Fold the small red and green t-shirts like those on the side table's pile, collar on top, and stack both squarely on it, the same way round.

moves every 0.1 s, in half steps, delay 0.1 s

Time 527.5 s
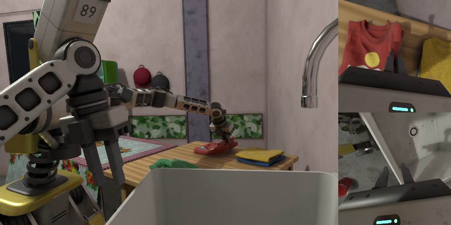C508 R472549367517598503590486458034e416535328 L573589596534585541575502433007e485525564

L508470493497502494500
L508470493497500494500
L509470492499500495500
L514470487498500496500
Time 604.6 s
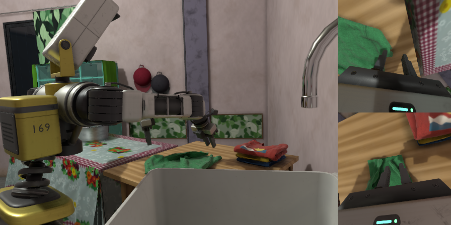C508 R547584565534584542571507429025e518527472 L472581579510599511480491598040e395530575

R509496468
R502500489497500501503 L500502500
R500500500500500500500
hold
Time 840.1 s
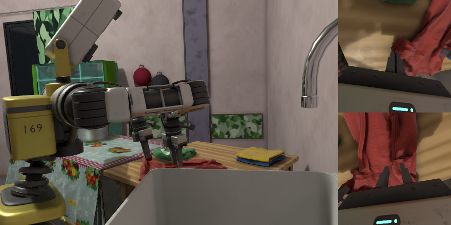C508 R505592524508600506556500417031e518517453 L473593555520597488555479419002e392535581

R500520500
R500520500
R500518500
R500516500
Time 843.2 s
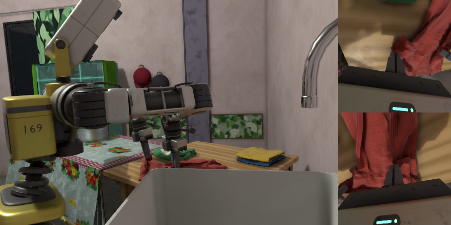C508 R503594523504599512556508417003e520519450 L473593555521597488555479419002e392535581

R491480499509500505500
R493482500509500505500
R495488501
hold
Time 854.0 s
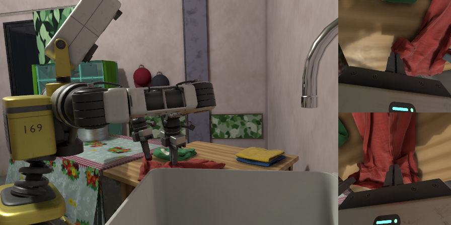C508 R502590523500598518556515418003e521518446 L473593555521597488555479419002e392535581

R502518501
R503516502
R502516504e499500502
R501516503
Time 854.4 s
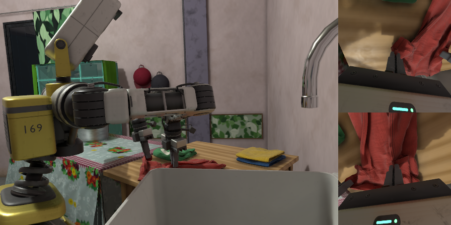C508 R502594523500598518556515418003e521520447 L473593555521597488555479419002e392535581

R502516501
R502516501
R502510501
hold
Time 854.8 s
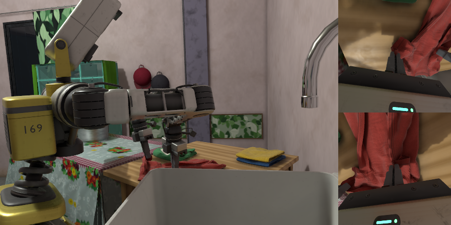C508 R502597524500598518556515418003e521521448 L473593555521597488555479419002e392536581

hold
R500500500500500500510
R500500500500500500507
R500500500500500500507
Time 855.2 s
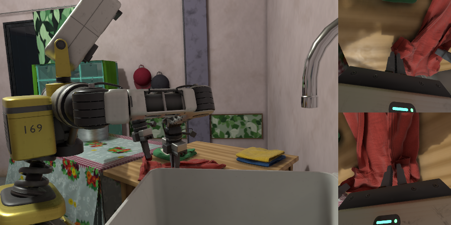C508 R502597524500598518556515418011e521521448 L473593555521597488555479419002e392536581

R500498500
hold
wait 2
R500498500
R500494500
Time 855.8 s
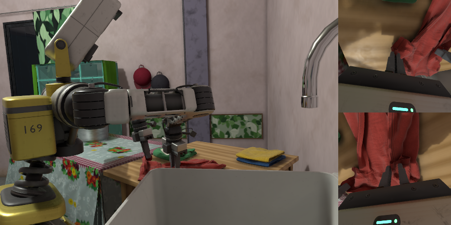C508 R502597524500598518556515418020e521521448 L473593555521597488555479419002e392536581

R500488500
R502482501
R502474504
R504466505500500500503
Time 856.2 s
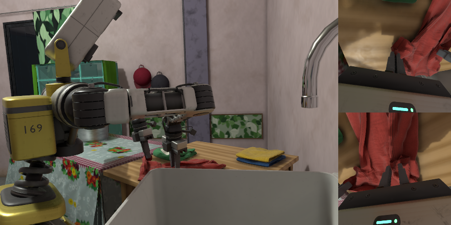C508 R503594524500598518556515418020e521520447 L473593555521597488555479419002e392536581

R505462503
R504464500
R505466496502500497500
R508468491506502494503
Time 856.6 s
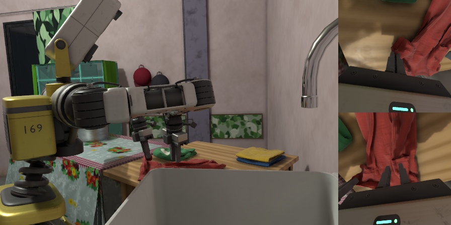C508 R503587524500598518556515418023e521516447 L473593555521597488555479419002e392536581

R513470485507502492500
R522470478506502490500
R528470468506502490500
R532470461507502492504
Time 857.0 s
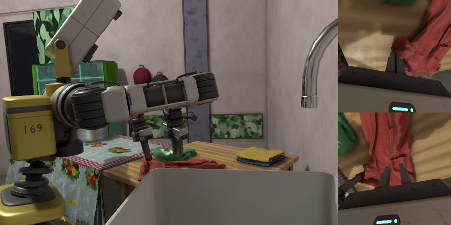C508 R506580521506597522556515418026e523511441 L473593555521597488555478419002e392536581

R538470455507502492500
R543470449505502491500
R547470442505502491500
R549470438505500491504e506484422
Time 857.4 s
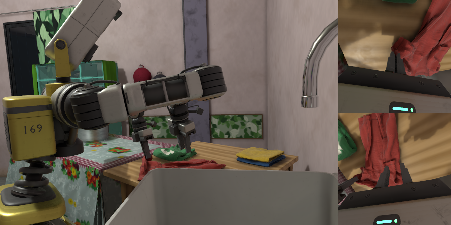C508 R514573511513595527555515418030e526507428 L473593555521597488555478419002e392536581

R552470433505500491500e501482415
R551472435505502491500
R533484459
hold
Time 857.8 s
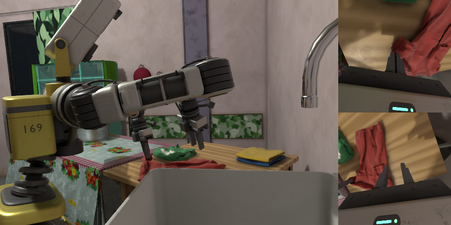C508 R525567497520593531556515418034e526504410 L473593555521597488555478419002e392535581

hold
hold
R506498494502500501503 L503482495
R510496487502500501506 L505466491502500501500
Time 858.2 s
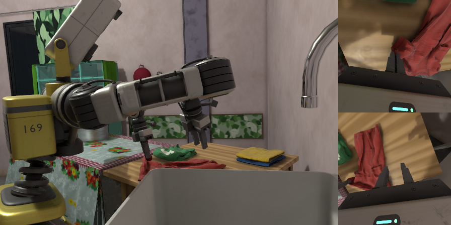C508 R527566495520593531556515418034e526504408 L473593555520597488555479419002e392535581

R512496484502500501500 L505460487
R511496485502500501503 L507462483502500501500
R510496487502500501500 L510466483501500503500
R508496486503500502504 L511468481501500503500
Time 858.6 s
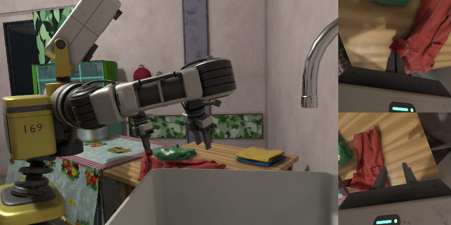C508 R529565492520593532556516419043e525505404 L474585552520597489555480419002e395533581

R508496486 L510472478502500501500
R510498487502500501503 L511476476502500501500
R509498489502500501500 L514480476502500501500
R509498489502500501503 L517484475502500501500
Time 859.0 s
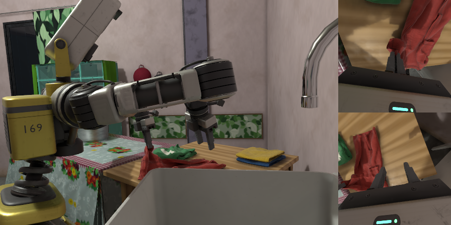C508 R531565490519592534555518419050e525506399 L476579547519598491556482419002e400532581

R506498490503500502500 L518484469502500501500
R506498490503500502504 L520486465e538490494
R505498491 L524488463502500501500
R507498492502500501503 L524490463
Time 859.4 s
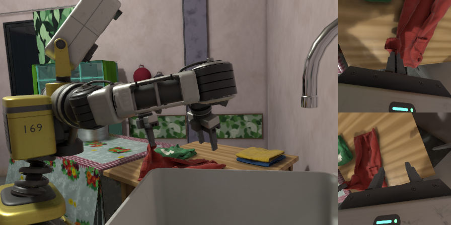C508 R532564487518592536555521419057e524507396 L480575541518598492556483419002e408530580

R506498494 L524492463502500501500
R503498495501500503503 L523494465
R503498495501500503500 L522498466
R505500496503500502504 L521502468498500499500
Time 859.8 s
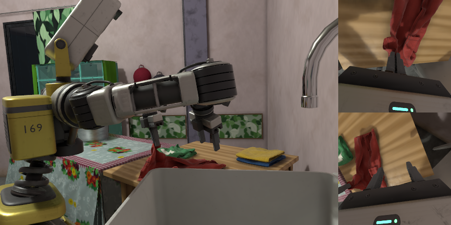C508 R533564486516592537555522420063e523507394 L485573533517598493556485418002e417530577

L522506466
R501500498502500501500 L522510466498500499500
L521512468497500498500
L521514468
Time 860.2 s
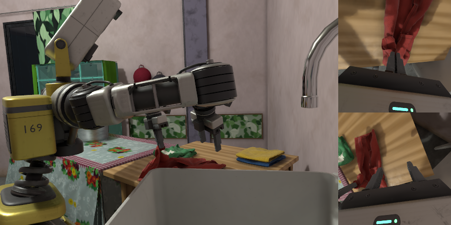C508 R534564485515591538555524420067e523508392 L490575526517598493556484419002e424531574

L522518469
L522520469499500497500
L522524469498500496500
L522526469
